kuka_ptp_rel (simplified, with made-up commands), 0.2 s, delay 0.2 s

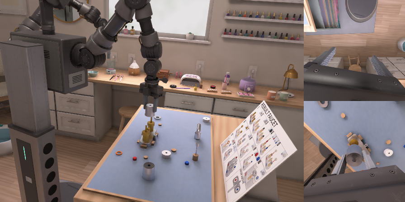R joints 2 144 -76 138 -11 7 -68, 121 -567 160, -1 0 -100, -20 -98 0, 47. L joints 147 -10 -132 99 -28 48 -156, 457 -21 299, 0 0 -100, 0 100 0, 110. Torso joints 786. Base. Camera -862 -1024 619, 85 39 -36, 44 -90 6

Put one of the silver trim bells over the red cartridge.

R: PTP_REL {A1 -0.99, A2 -2.70, A3 1.20, A4 -0.48, A5 -0.30, A6 -2.28, A7 0.86}
R: GRIP(36.4)
L: PTP_REL {A1 0.13, A2 0.22, A3 0.05, A4 0.36, A5 0.03, A6 -0.18, A7 0.05}
